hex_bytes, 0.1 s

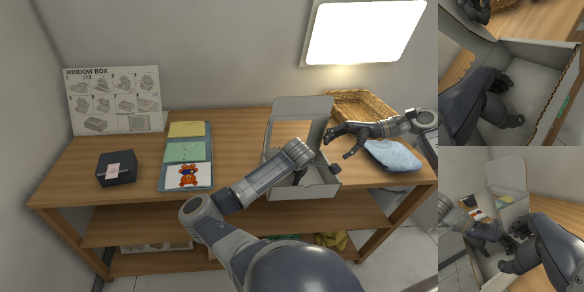R 376 475 537, -67 64 -38, -60 -17 78, 58, tips 15 9 125, 22 82 125, 4 81 125, -13 85 122, -28 87 109. L 271 602 519, 1 100 0, -47 0 -88, 61, tips 15 -8 125, 22 -85 126, 4 -83 125, -13 -85 122, -28 -87 109. Base. Camera 1400, -1 65 76, 100 2 0

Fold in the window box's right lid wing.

8028168098008008005F08008008007EE8147F77FA8168068008008008008008008008008008008008005E8800800800800800800800800800800800800800800800800800800
